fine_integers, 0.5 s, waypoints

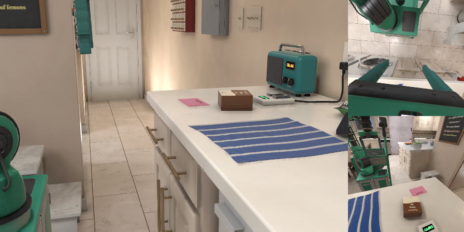R 484 103 403, 4 3 -100, 6 100 3, 119. Camera 479 -860 462, 22 94 -24, 97 -23 -1
48417,10311,40277,974,31050,516,11896

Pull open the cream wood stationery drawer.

52138,19642,32441,5589,28521,3384,9801
